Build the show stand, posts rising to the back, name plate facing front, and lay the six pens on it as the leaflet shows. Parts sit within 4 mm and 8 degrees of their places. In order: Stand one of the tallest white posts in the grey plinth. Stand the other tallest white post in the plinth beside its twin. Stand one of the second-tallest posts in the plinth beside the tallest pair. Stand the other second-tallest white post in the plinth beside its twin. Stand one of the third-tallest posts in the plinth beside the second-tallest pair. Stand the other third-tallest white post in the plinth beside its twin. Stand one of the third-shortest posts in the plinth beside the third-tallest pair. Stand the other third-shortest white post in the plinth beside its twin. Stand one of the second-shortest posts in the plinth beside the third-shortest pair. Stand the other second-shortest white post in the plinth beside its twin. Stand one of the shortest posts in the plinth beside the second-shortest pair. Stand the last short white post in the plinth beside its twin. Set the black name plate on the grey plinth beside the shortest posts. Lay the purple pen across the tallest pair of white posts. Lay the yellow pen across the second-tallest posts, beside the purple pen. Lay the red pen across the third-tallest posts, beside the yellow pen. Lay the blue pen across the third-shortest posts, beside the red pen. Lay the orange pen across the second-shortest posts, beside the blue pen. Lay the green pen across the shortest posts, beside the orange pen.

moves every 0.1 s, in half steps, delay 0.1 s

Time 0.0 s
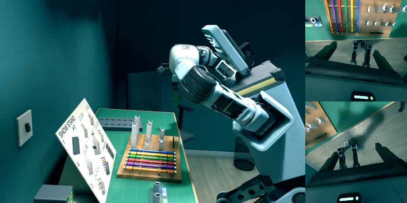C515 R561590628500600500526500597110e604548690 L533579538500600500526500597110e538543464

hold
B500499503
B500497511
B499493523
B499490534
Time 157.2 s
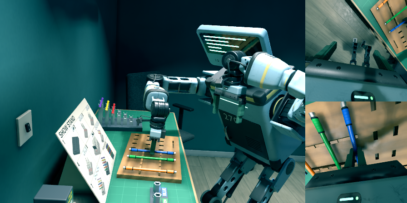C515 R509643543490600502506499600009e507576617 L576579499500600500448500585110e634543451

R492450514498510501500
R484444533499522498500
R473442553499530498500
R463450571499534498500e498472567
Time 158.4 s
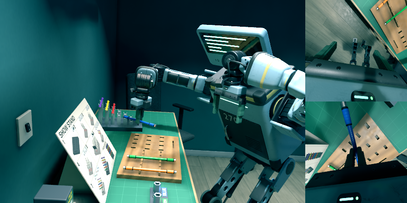C515 R488619584494600505565500576009e511567657 L576579499500600500448500585110e634543451

R454488590502536499500e521500555
R454490590502536499500e524500556
R454494590501536502500e523506551
R452496591501536502500e521508543
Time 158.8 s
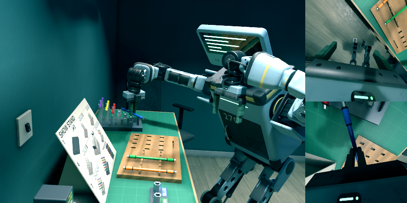C515 R478616603497600506583499555009e516568669 L576579499500600500448500585110e634543451

R452500591502536499500e520506537
R453500589502536499500
R454506590503536501500
R455512589503536501500
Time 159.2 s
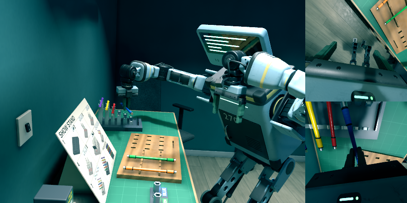C515 R468616623499600508595499531009e520570676 L576579499500600500448500585110e634543451

R458520583501532502500
R464528568501526502500
R475532548501514502500
R485530525501504502500
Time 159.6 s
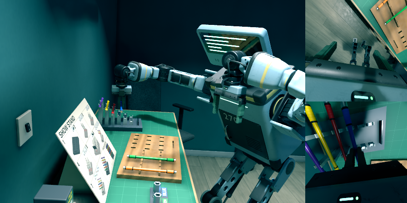C515 R460621639500600509600499510009e522572680 L576579499500600500448500585110e634543451

R494520510
hold
R500500500
hold
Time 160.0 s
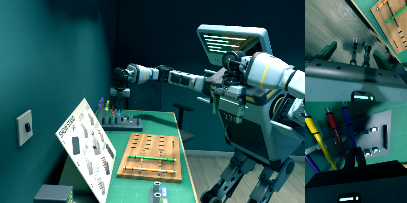C515 R459625641499600509600500510009e522573680 L576579499500600500448500585110e634543451

R500502500
R500512500
R501522502502500499500
R501522502
R500518500
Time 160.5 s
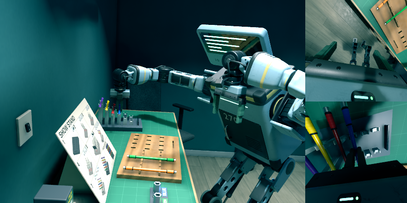C515 R459628642500600510600499510009e522574680 L576579499500600500448500585110e634543451

R499512498
R500510500
hold
hold
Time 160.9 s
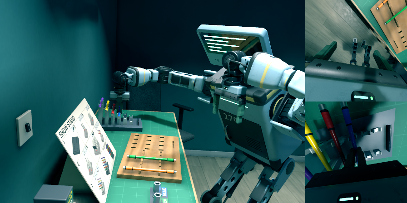C515 R459630642500600510600499510009e522575680 L576579499500600500448500585110e634543451

hold
R500500500500502500512
hold
R500500500500500500500
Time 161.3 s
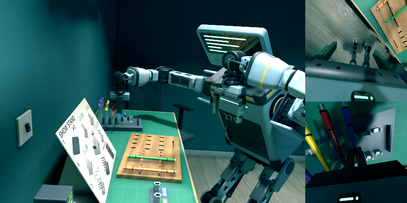C515 R459630642500600510600499509021e522575680 L576579499500600500448500585110e634543451

hold
hold
hold
R500484500
R500466500
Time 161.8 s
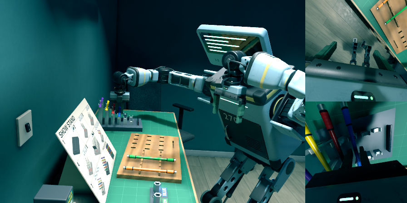C515 R459628642500600510600499509021e522574680 L576579499500600500448500585110e634543451

R502444499e501480497 Le498500501
R504430491500500500503
R513430462
R524442427
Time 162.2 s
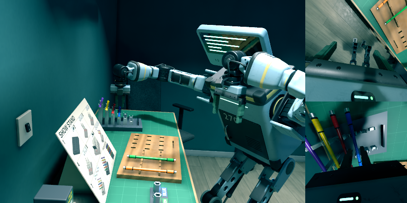C515 R461614636500600510600500509024e522570679 L576579499500600500448500585110e634543451

R533460403
R537478397
R537490394499494498500e476482452
R537496394499488498500e477484449
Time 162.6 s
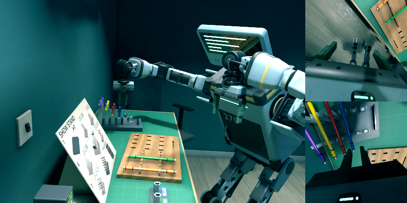C515 R467610617500600510599499511024e517567670 L576579499500600500448500585110e634543451

R535498395497476499500e477486446
R535502395497466499500e479490445
R537504397497462499500e479494441
R537508397497462499500e479494433
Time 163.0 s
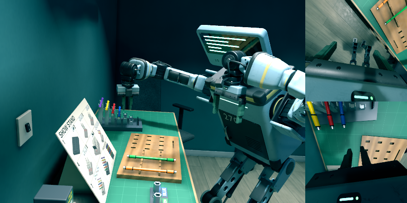C515 R475610595498600508595499532024e512564657 L576579499500600500448500585110e634543451

R535510398497462499500e481494430
R534510396497462499500
R537510397497462499500
R537512397499460498500
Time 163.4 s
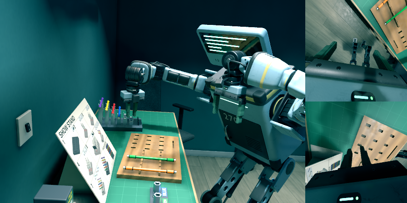C515 R483613570496600506580499560024e508564642 L576579499500600500448500585110e634543451

R535514398499462498500
R535516398498462501500
R534518401498462501500e505500414
R536518400498462501500
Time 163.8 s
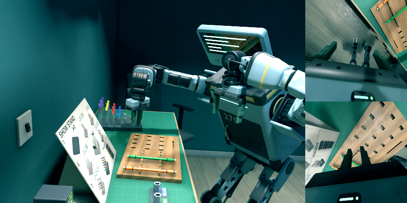C515 R489616551495600505562499578024e508564623 L576579499500600500448500585110e634543451

R536520400498462501500
R536522400498462501500
R534526401498462501500
R534528401498462501500
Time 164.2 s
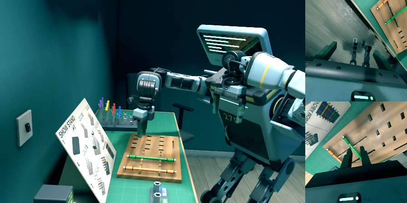C515 R497620529494600503538500593024e512567603 L576579499500600500448500585110e634543451

R534532401499462503500
R533532403499462503500
R531540412499468503500
R527542424499478503500
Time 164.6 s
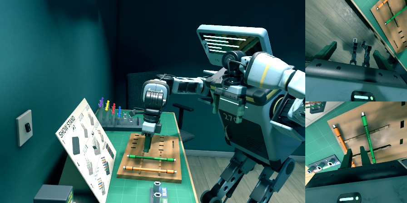C515 R503627508492600501511500599024e521572583 L576579499500600500448500585110e634543451

R518542448500488500500
R510536471
R503522489498500501500
R501508497
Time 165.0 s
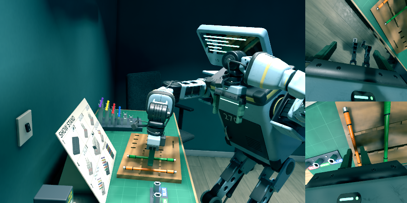C515 R506635500492600501506500600024e527576575 L576579499500600500448500585110e634543451

hold
hold
R496514498501500502500
R493530497502500503500
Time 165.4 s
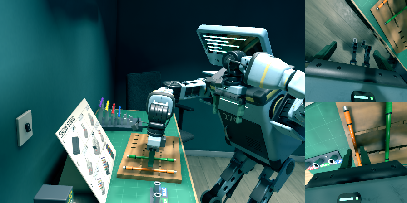C515 R506636500491600500506500600024e528577575 L576579499500600500448500585110e634543451

R497536499502500503500
R500530500
R500522500
R500514500
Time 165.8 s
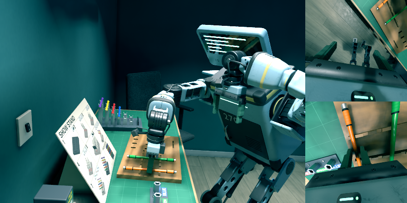C515 R505643500490599501506499600024e528580574 L576579499500600500448500585110e634543451

hold
hold
R500500500500500500476
hold
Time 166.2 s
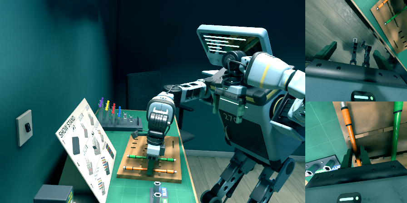C515 R506643500489599501506499600022e528581574 L576579499500600500448500585110e634543451

hold
hold
hold
hold
R500484500
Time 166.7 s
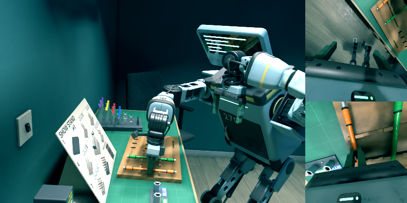C515 R506643500489599501506499600009e528581574 L576579499500600500448500585110e634543451

R499468503500502500500
R495450519500510500500
R488444539499518498500
R480446568499524498500
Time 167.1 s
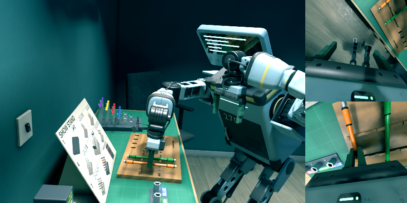C515 R504634504489599502513500599009e524575579 L576579498500600500448500585110e634543451

R474456590499528498500
R470464602499532498500e444466598
R469470604501532497500e454474599
R470476606501530497500e461482600
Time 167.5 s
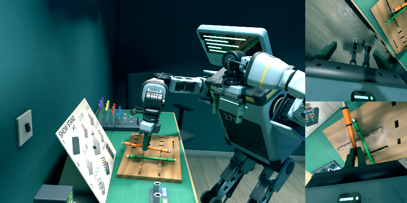C515 R499626525491600503534501594009e513569600 L576579499500600500448500585110e634543451

R470480606501530497500
R471484608501532497500
R471484608501532497500
R468488607502530499500
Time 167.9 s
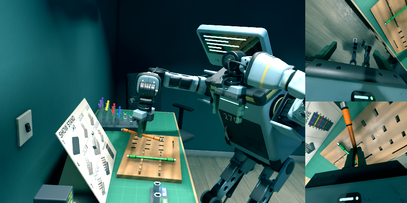C515 R493622548493600504555500584009e507567622 L576579499500600500448500585110e634543451

R468490607502530499500
R468490607502532499500
R470492606500532500500e509498597
R469494609500530500500e513498592
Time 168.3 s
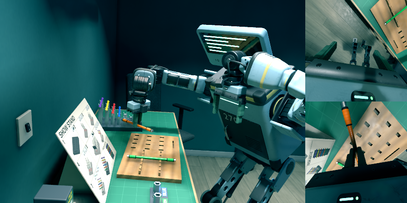C515 R487620571495600505573500569009e508567642 L576580499500600500448500585110e634543451

R469496609502530499500e518502589
R469496609502532499500e521504583
R471500608502532499500e526510582
R470500606502530499500e529508576
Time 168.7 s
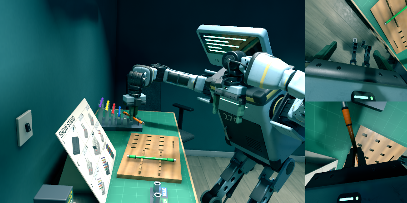C515 R480619597497600507588500548009e513568661 L576579499500600500448500585110e634543451

R471504608502530499500
R469506609503530501500
R469506609503532501500
R470512606503532501500
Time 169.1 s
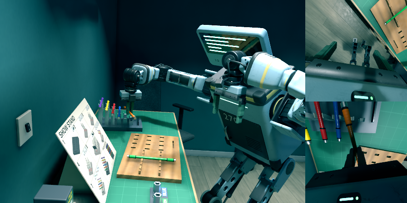C515 R475620617499600508596499529009e519571675 L576579499500600500448500585110e634543451

R471516603501530502500
R474522597501524502500
R477528583503518501500
R484534559502510499500
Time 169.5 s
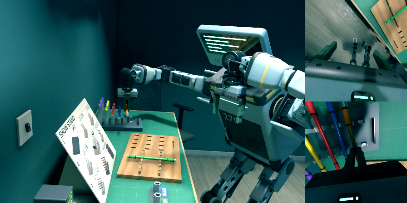C515 R469625638500600509599499511009e526574685 L576579499500600500448500585110e634543451

R490532534
R495520515
hold
hold
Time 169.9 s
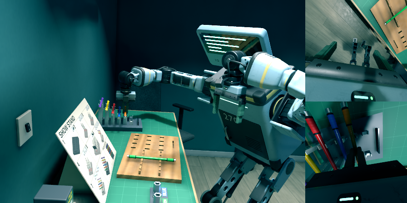C515 R468629642500600510600499510009e527576686 L576579499500600500448500585110e634543451

hold
R502512499
R503522498498502501500
R503524498
R502518499
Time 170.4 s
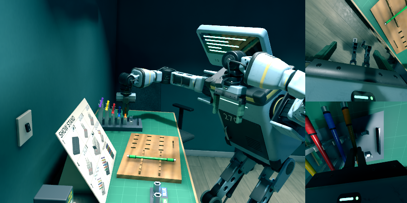C515 R468633642500600509600499509009e527576686 L576579499500600500448500585110e634543451

R500514500
R498510501
hold
hold
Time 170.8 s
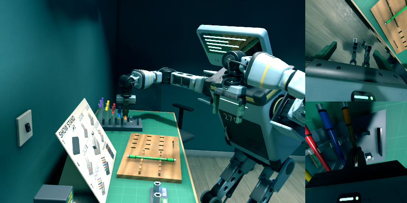C515 R468635642500600509600499509009e527577686 L576579499500600500448500585110e634543451

hold
R500500500500500500512
hold
hold
hold
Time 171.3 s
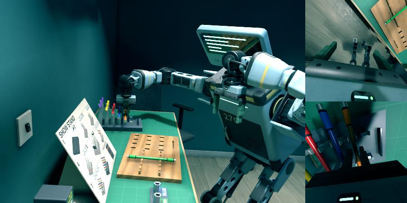C515 R468635642500600509600499509021e527577686 L576579499500600500448500585110e634543451

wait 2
R500484500
R502466499e501488502
R502446499e498484501
R503432493500500500503e500484496
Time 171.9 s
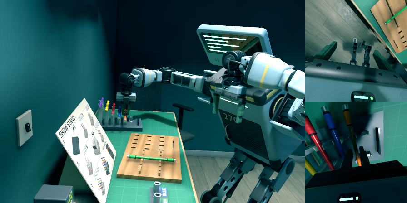C515 R468628642500600509600500509021e528575687 L576579499500600500448500585110e634543451

R511430468e491482485
R522436438e480480475
R529456415e474480464
R532472404500498500500e470480457
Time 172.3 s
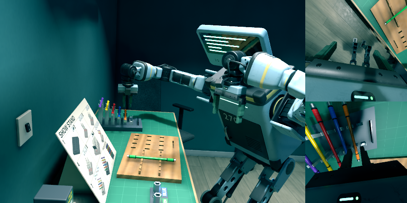C515 R472615631499600509600500509024e524571682 L576579499500600500448500585110e634543451

R533486403499488498500
R532492409499478498500
R531498414499470498500
R529498415497466499500
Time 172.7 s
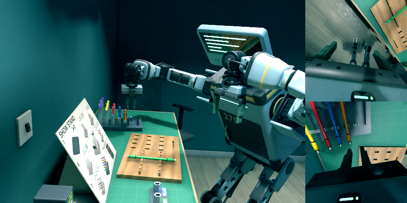C515 R479613611499600509597499523024e518568672 L576579499500600500448500585110e634543451

R529502415497464499500
R529502415497462499500e478484448
R528504418497464499500
R528506418497464499500
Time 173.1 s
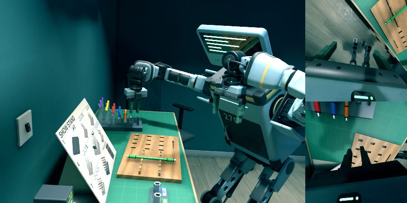C515 R485614591497600506586499551024e513566661 L576579499500600500448500585110e634543451

R528508418499464498500
R527508416500464500500
R529510415498464501500
R530512417498462501500
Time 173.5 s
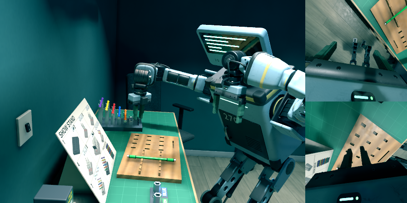C515 R491615575496600505571499570024e509566647 L576579499500600500448500585110e634543451

R528514418498462501500e492496435
R528514418498464501500
R526514419498464501500
R527518421500464500500
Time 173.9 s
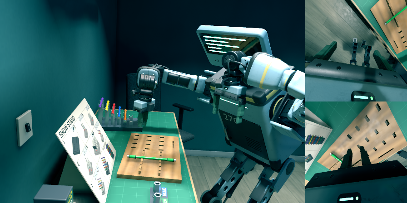C515 R496618558494600503549500587024e507566632 L576579499500600500448500585110e634543451

R528520418500464500500
R528524418499464503500
R527526421499464503500
R527530424501464502500
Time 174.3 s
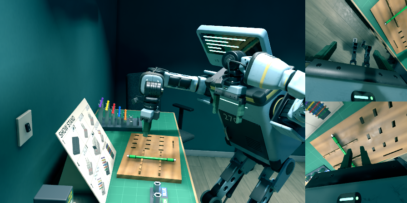C515 R503624538492600502521500598024e508568616 L576579499500600500448500585110e634543451

R525536429500468500500
R522540436498476501500
R516540456498486501500
R510534473
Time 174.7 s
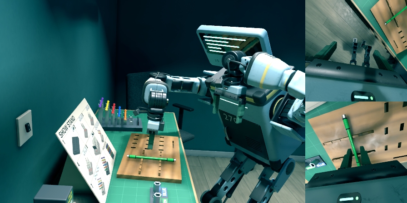C515 R507632526492600501505500600024e511573603 L576579498500600500448500585110e634543451

R503520489
R501506497
hold
hold
R501518502501500502500
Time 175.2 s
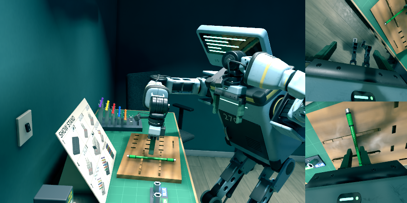C515 R507634525492600500506500600024e511574602 L576579499500600500448500585110e634543451

R504538502502500503500e501510495
R503544501502500503500
R500534500
R500522500
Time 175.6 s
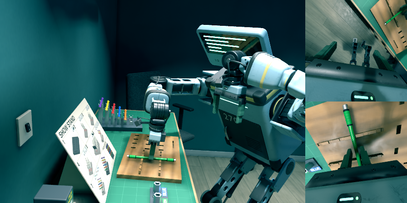C515 R507642526490599501506499600024e512577601 L576579499500600500448500585110e634543451

R500512500
hold
hold
R500500500500500500476
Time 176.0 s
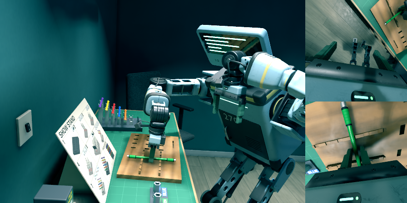C515 R507643526490599501506499600024e512578601 L576579499500600500448500585110e634543451

hold
hold
hold
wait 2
R500484500
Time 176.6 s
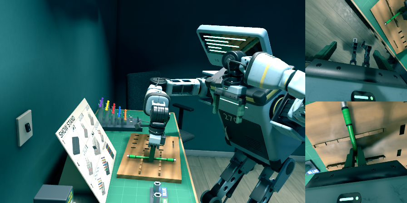C515 R507643526490599501506499600009e512578601 L576579499500600500448500585110e634543451

R499466503500502500500
R495450519500512500500
R490444538499522498500
R480446565499530498500
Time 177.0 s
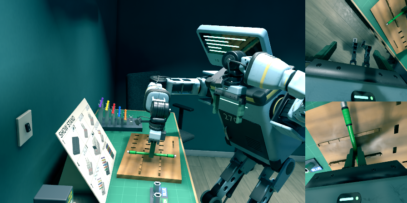C515 R507636528490599502511499599009e510573605 L576579498500600500448500585110e634543451

R475454587499534498500
R471464601501536497500
R472472605501536497500e488482598
R472480605501536497500e495482598
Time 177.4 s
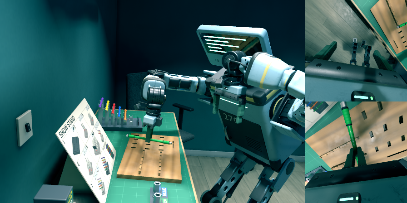C515 R502626547492600503536500593009e507569625 L576579499500600500448500585110e634544451

R470484606499536498500e500492598
R470486606500538500500e507498598
R471492608502538499500e511504593
R470492606502536499500e518500594
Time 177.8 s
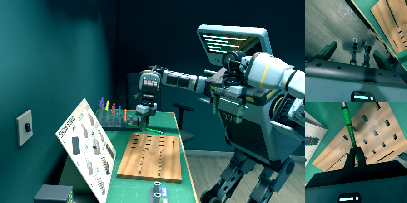C515 R495623573494600505563500578009e508568646 L576580499500600500448500585110e634543451

R470494606502536499500
R471496608502536499500
R471498608502536499500
R471502608502536499500
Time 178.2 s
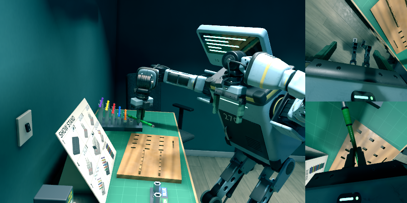C515 R489622596496600507581499558009e514570666 L576579499500600500448500585110e634543451

R472506605500536500500
R472508605501536502500
R470510606503538501500
R470514606503538501500
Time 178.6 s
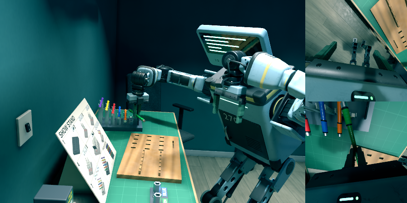C515 R484623616497600507593500538009e523573681 L576579499500600500448500585110e634543451

R472520605503536501500
R475528594503530501500
R478534580503524501500
R484536556503514501500
